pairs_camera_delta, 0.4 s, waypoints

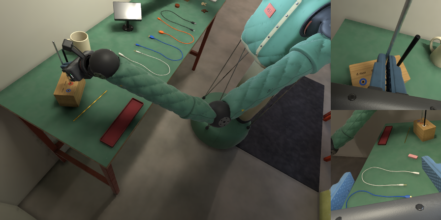R -66 -572 870, -18 96 -22, -98 -20 -7, 110. L -355 -155 664, -84 -9 53, 42 -72 55, 4. Camera 1518, 15 -54 -83

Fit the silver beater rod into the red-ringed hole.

R: position x=+0 y=+0 z=+0 | L: position x=-2 y=+8 z=+13 grip=-4
